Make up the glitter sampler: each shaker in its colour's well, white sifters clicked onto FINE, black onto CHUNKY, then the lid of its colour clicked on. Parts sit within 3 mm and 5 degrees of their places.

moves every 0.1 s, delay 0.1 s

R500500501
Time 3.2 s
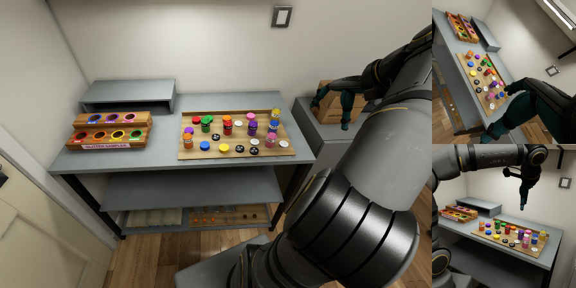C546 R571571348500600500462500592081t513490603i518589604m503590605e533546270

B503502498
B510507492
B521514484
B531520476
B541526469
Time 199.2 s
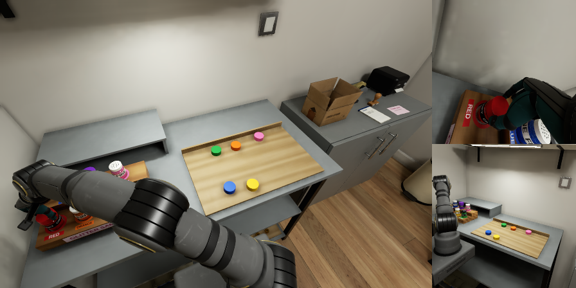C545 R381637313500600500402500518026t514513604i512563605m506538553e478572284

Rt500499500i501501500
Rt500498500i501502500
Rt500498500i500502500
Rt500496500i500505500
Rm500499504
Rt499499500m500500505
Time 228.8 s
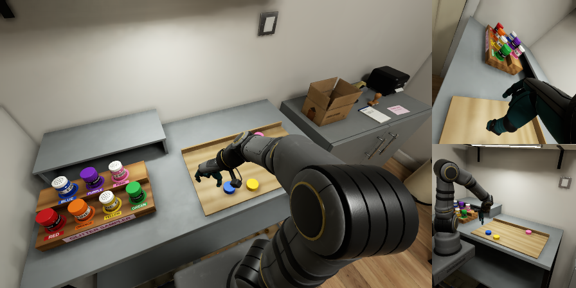C545 R501642345499600500404499529036t512506604i513572606m505536562e532550277

R539520512
R523516508
R511509504
hold
hold
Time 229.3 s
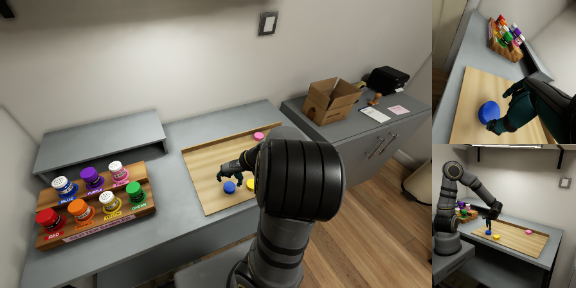C545 R513648348500600500404500529036t512506604i513572606m505536562e524551285

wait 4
R499501500
hold
hold
R499500500
hold
hold
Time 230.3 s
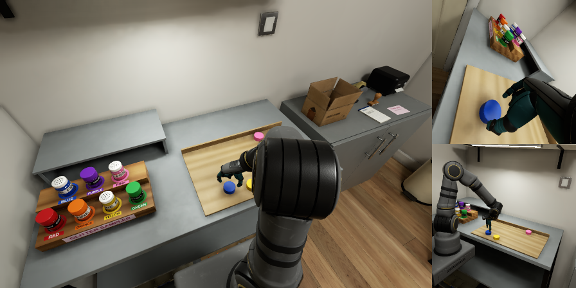C545 R513648348500600500404500529036t512506604i513572606m505536562e524551285

hold
R500509500
R500517500
R501521500
R501519501t500503500i500498500
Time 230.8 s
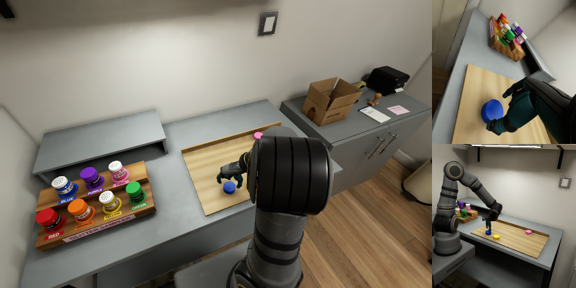C545 R513651348500600500404500529036t512506604i513572606m505536562e521552288

Rt500508500i500492500
Rt500512500i500489500
R500502500t500511500i500489500
R498498500t501500500i500496500
R492490500t501503499i501494499m500500499
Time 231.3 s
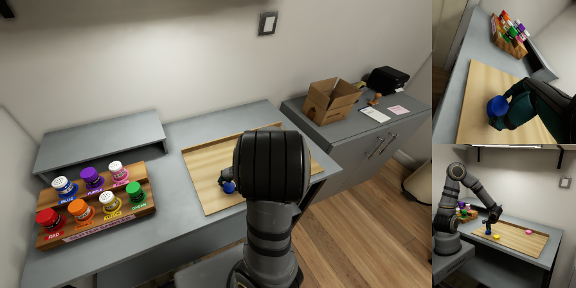C545 R513654348500600500404500529025t512513605i512566606m505536562e519553291

R483480499t501509499i502489498m501500498
R466471497t500514498i501487497m501500497
R448466496
R433465495t501516497i501486497m500500497
R423465494m500500497
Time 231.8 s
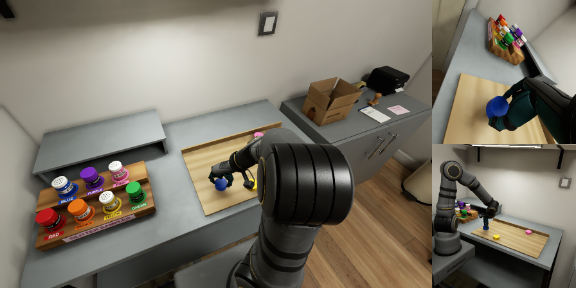C545 R501645347501600500404501529025t512513604i512563605m506536559e528550281

R419465494
R416466493t501515498m500500497
R415468493
R414471492
R414473492m500501498
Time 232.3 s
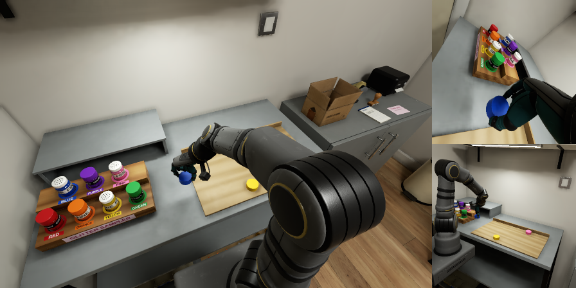C545 R470633345501600500404501529025t512513605i513563605m506536555e528550278

R413476492
R412478492
R412481492
R411483492e447512509
R411485492500499501500e442517508
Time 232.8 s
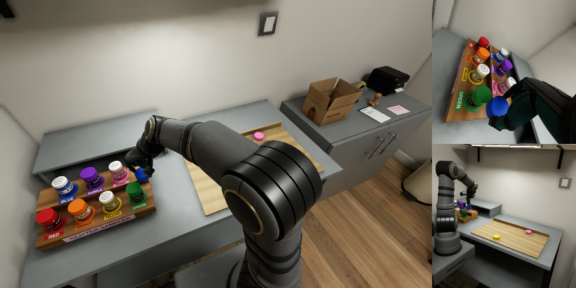C545 R438625342501600500404501529025t512513605i513563605m506537553e513552282

R410488492
R411491492
R411493493
R413496493
R418498494
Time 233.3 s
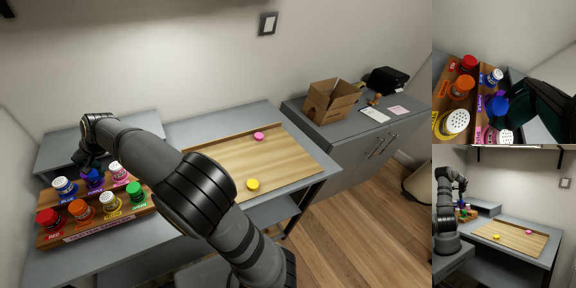C545 R404621339501600500404501528025t512513605i513563605m506537553e490562285

R426502495
R442508496
R458513498
R476512499
hold
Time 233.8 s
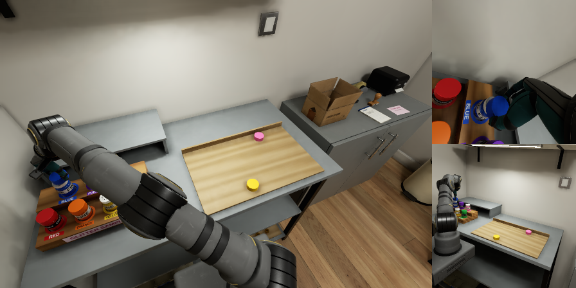C545 R383623337500600500404500528025t512513605i513563605m506537553e475580291

hold
hold
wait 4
R502499501
R502498501
hold
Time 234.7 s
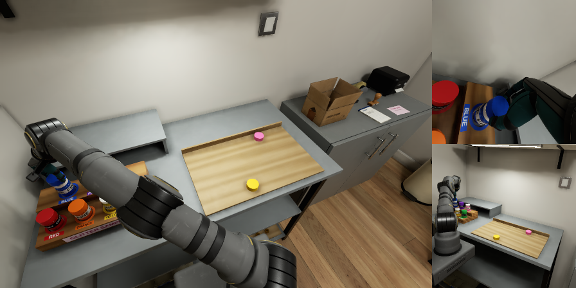C545 R381624337500600500404500528025t512513605i513563605m506537553e474581292

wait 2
R501500501
R501501501
R501503501
R501505500
R501507500
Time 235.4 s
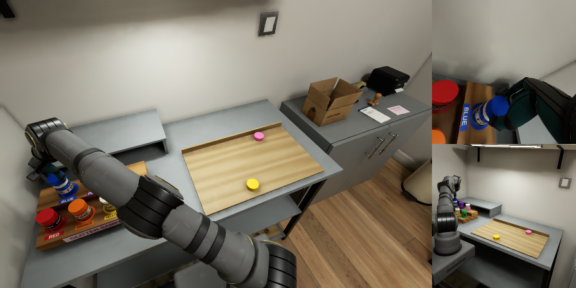C545 R382624337500600500404500528025t512513605i513563605m506537553e474581292

R501507500
R501507500
R501508501
R501508500
R501508501
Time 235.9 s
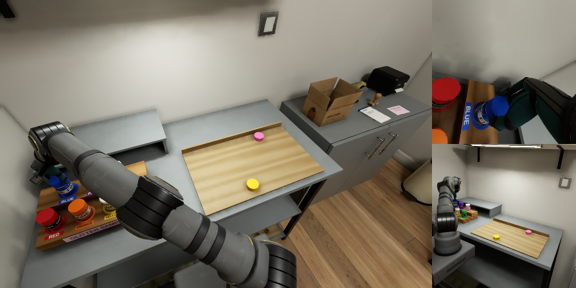C545 R382627337500600500404500528025t512513605i513563605m506537553e474581291

hold
R501503501
hold
hold
hold
Rt501513498i501489498
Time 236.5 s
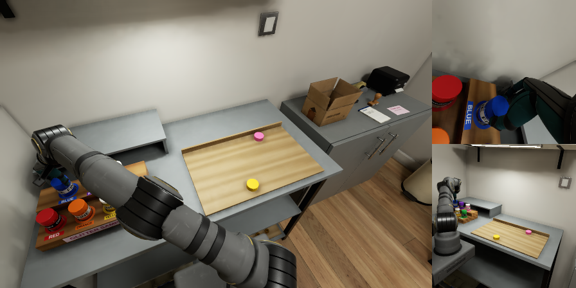C545 R382629337500600500404500528026t512512605i513564605m506537553e474581291

Rt500505500i500495500
Rt500499500i500501500
Ri500501500
Rt500498500i500501500
Rt500498500i500502500
Rt500496500i500504500
hold
Rt500498500m500499504
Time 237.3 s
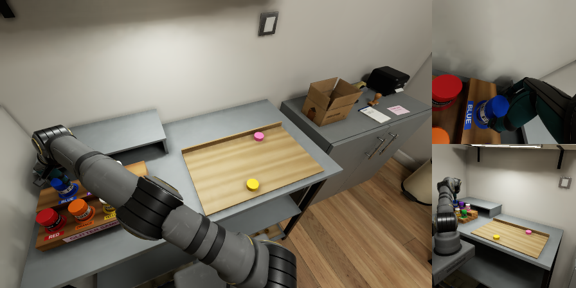C545 R382629337500600500404500528032t512508605i513569605m506537553e474581291

Rm500500505
Rt500499500i500502500m500500505
R501492500m500500505
R501483500m500500504
R503480500
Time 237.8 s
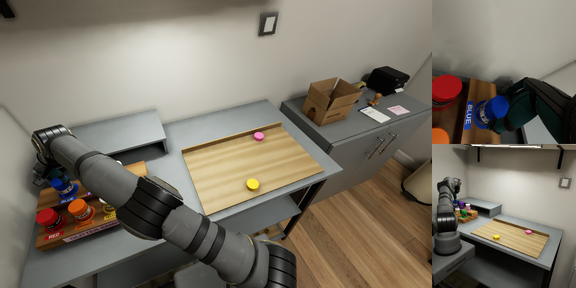C545 R382628337500600500404500528034t512507605i512571605m506537561e474581291

R507483499
R515490496
R523497493
R524502493m500500501e516474484
R520505494e511481488
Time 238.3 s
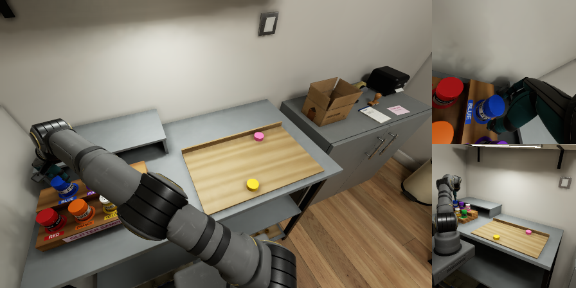C545 R387624336500600500404500528034t512507605i512571605m506537562e478574288

R512511497e505491492
R506516499
R503519500
R502523501
R501523501
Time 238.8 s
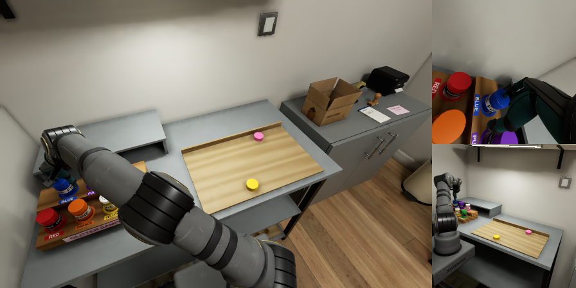C545 R389624334497600501404497528036t512507605i512573605m506537563e480569286

R501522502
Ri501498501
hold
hold
R501507501i501497502
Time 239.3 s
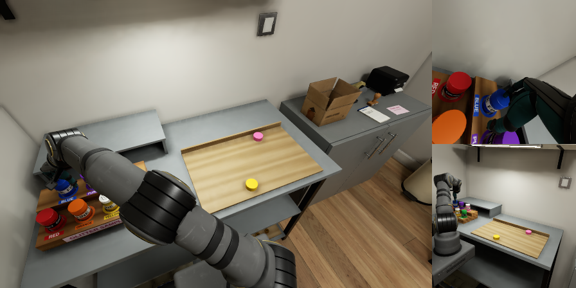C545 R388625335494600502404494527036t512507605i513573604m506537563e480568287

R503494501t501499500i501498502
R514487503
R529483504498502495500t500499500
R552483507499504497500
R571489509499506498500i499500500
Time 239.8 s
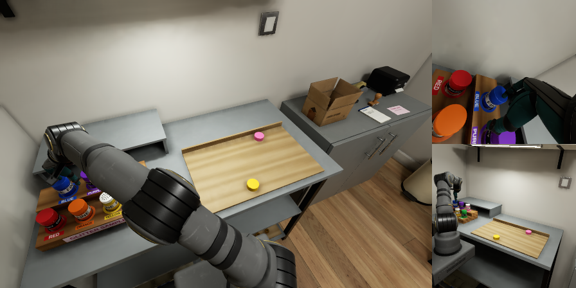C545 R396623336499600500405499530035t513506605i514571606m506537563e485566285

R584498510499508499500i499501499
R591505510499509499500
R594509510500509499500i500501499
R594511510500509499500
R594513511500509499500i500501500
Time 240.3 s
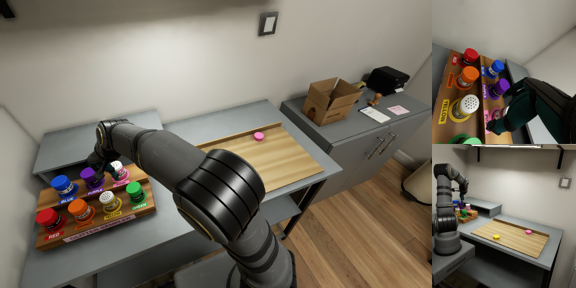C545 R427624339500600500408500540036t513506605i513572605m506537563e508553281

R594514511500509499500
R594515511499509500500
R593515511499509500500e563497490
R593516511499509500500
R592517511500510499500
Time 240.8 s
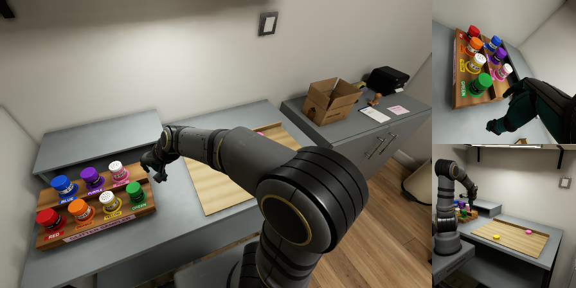C545 R461627343499600500413499549037t512506605i513573605m506537563e531548278

R592518511500510499500
R593518511500510499500
R593518511500509499500
R593519511500509499500
R592519511500509499500
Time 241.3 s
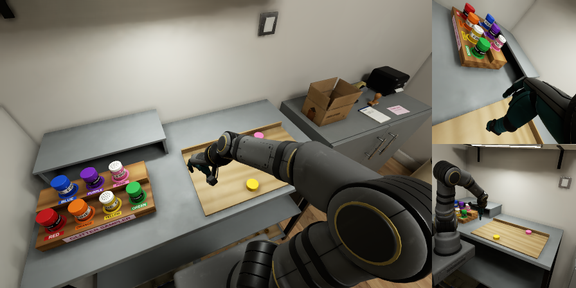C545 R495633347499600500419499559037t512506605i513573605m506537563e549551271

R591520511500510499500
R588520511500510499500
R582521510500509499500
R568523509500507499500
R552524507500506499500
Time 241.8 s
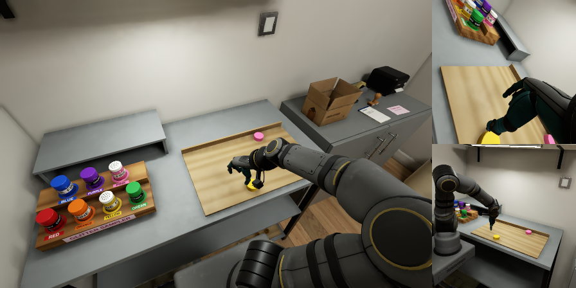C545 R526641351499600500427499568037t512506605i513573605m506537563e557555268

R533519505
hold
R508505502
hold
hold
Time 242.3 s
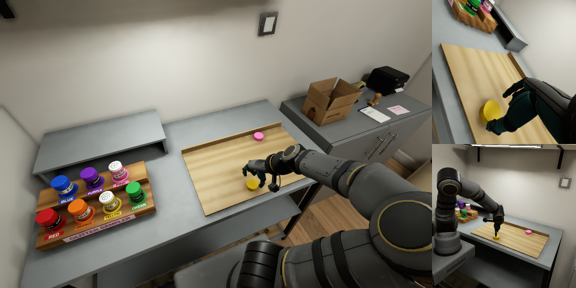C545 R534646352500600500429500570037t512506605i513573605m506537563e560557270

hold
hold
hold
R499500501
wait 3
R499509500
R499517500
R499521499
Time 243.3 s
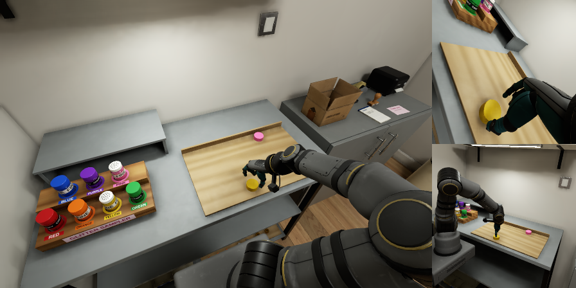C545 R534648352500600500429500570037t512506605i513573605m506537563e561557271

R499519500t500502500i500497500
Rt500507500i500492500
Rt500511500i500488500
Rt500511500i500488500
R499498501t500506500i500491500
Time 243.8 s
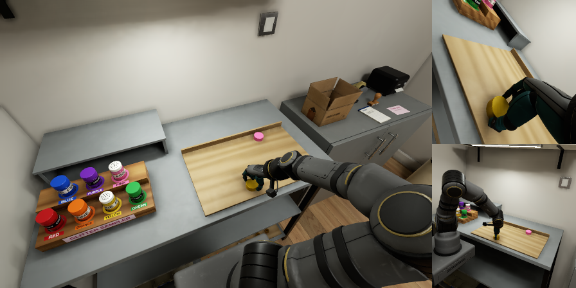C545 R534652352500600500429500570026t512512605i512565606m506537563e563558273

R493491504t501502499i501496499m500500499
R484482508499499500500t501508498i501491498m500500497
R464478513499496500500t501513498i502488497
R445477517500493500500t501514498m500500497
R428477515500491500500t501516498i502486498m500500497
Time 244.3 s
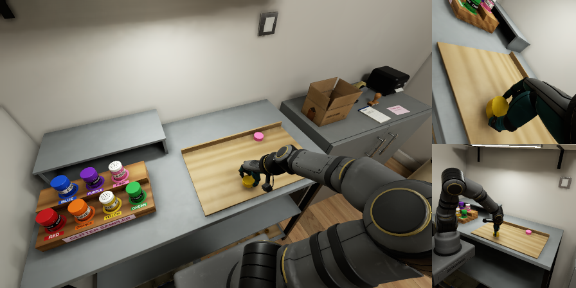C545 R526647354500600499427501568025t513512604i513563605m506537560e559556276

R419476511500489500500
R415475503500489500500t501515498m500500497
R413474496500488500500i501486497
R413474490500489501500
R413474486500488501500m500500498
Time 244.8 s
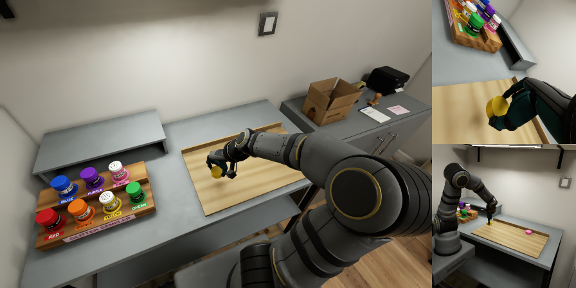C545 R496638356501600499418501558025t513513604i514563606m506537556e547551282

R414475482500489501500
R414477479500488501500
R414479476500488501500m500501498
R414482474500488501500
R415485471500489501500
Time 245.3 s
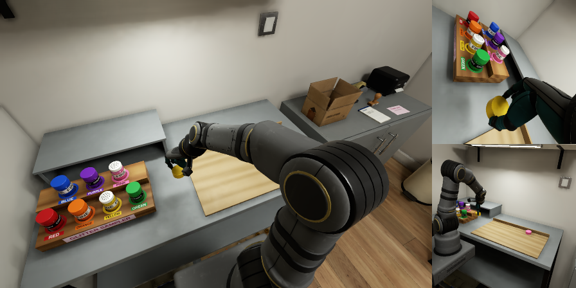C545 R464629348501600499411501545025t513513604i514563606m506538553e530548283

R415488468500489501500
R416491465501489501500
R417495464500488501500
R424500465500489501500
R432503468499490501500
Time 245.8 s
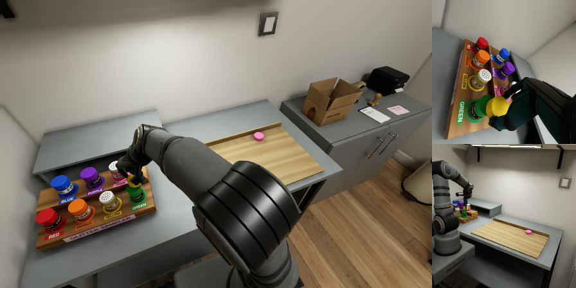C545 R433626336501600500405501532025t513513604i514563606m506538553e505551274

R446509474499492501500
R461512481499494501500
R477512489
hold
R496503498
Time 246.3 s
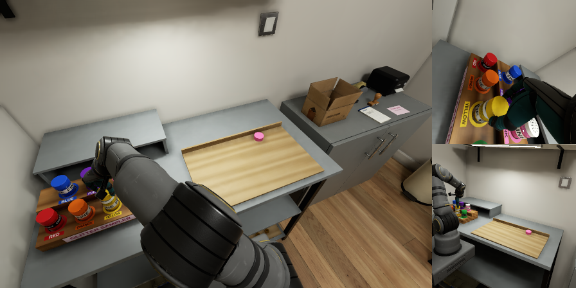C545 R418632329500600499403501525025t513513604i514563606m506538553e495558272

hold
hold
hold
Rt502514498
hold
R502499501
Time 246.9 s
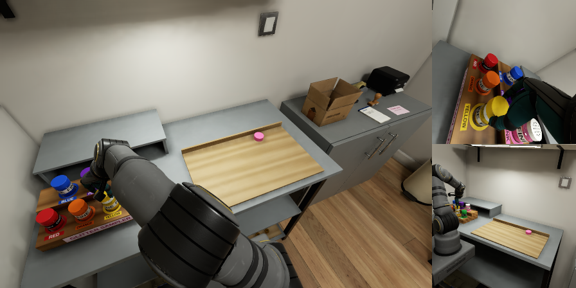C545 R417630328500600499403500524025t513513605i514563606m506538553e495556272

hold
hold
R501499501
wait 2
R501500501
R501502502
R501504502e496503498
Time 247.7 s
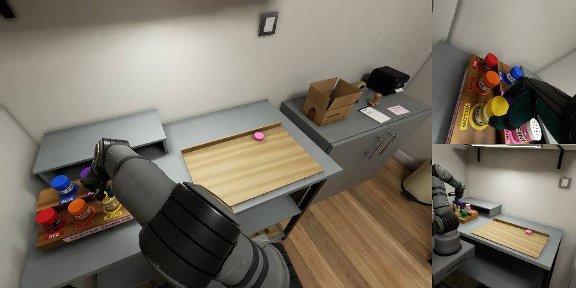C545 R418630328500600499403500524025t513513605i513563606m506538553e495556272

R501506502
R501507501
R501507501
R501508501
R500508501
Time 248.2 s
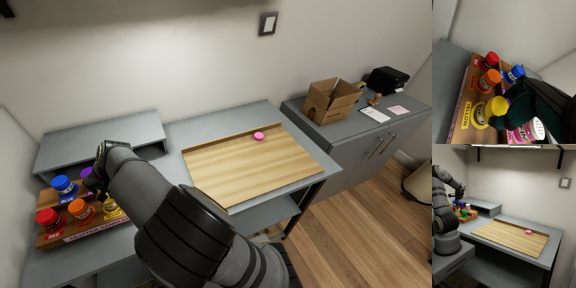C545 R418634329500600499403500525025t513513605i513563606m506538553e494559272

R500508501
R501507500
hold
hold
hold
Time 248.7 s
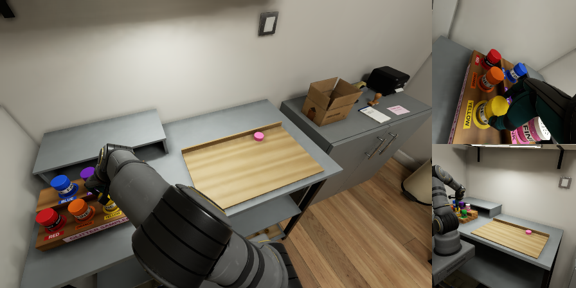C545 R418637329500600499403500525025t513513605i513563605m506538553e493559272

Rt501511499i500489498
Rt500504500i500496500
Rt500499500i500501500
Rt500499500i501501500
Rt500498500i500502500
Rt500498500i500502500
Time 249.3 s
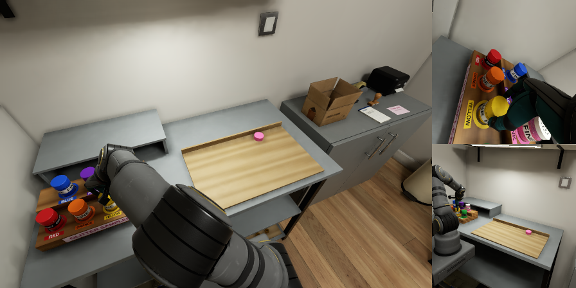C545 R418637329500600499403500525028t513511605i513565606m506538553e493559272

Rt500496500i500505500m500500501
Rt500497500m500499504
Rt500499500m500498506
Rm500499506
R500498501t500499500i500502500m500500505
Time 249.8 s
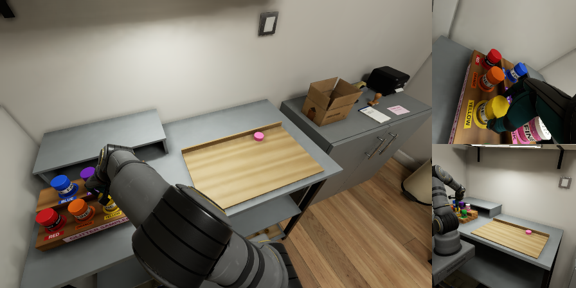C545 R418637329500600499403500525033t513508605i513570606m506536557e493559272

R500490501m500500504
R501482501501500500500
R504480500
R508485499
R517492496
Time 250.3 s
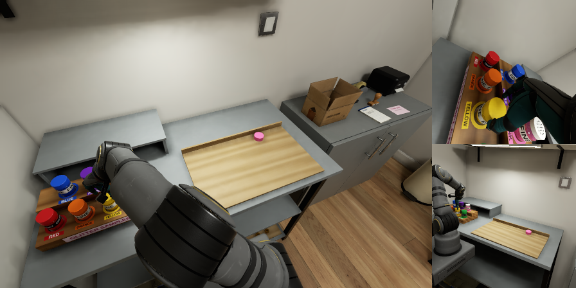C545 R418633328500600500403500525034t513507605i513572606m506536562e495558272

R525498494
R524503494
R519506496
R510511498
R505514500
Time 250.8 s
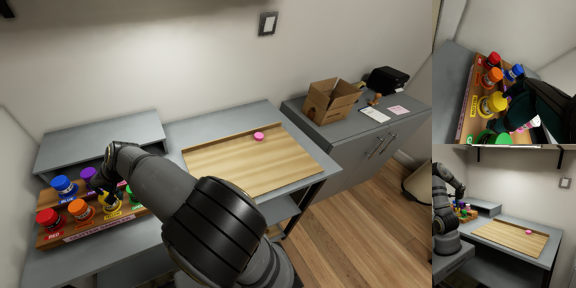C545 R425632327500600500403500525034t513507605i513572606m506536562e502554272

R502515501
R502518501i499499500
R501517501
hold
Ri500497501
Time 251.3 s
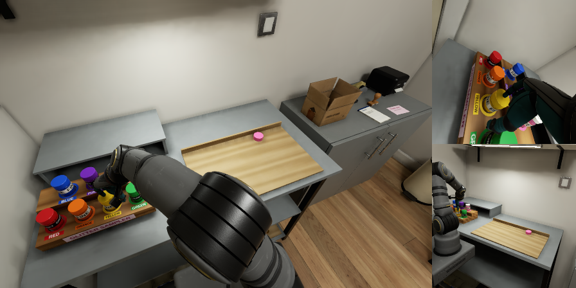C545 R425632326496600501403496524035t513507605i513573605m506536562e502552274

hold
hold
R501505501i500497501
R503495502t500499500e497501494
R512489509498502495500i499497501
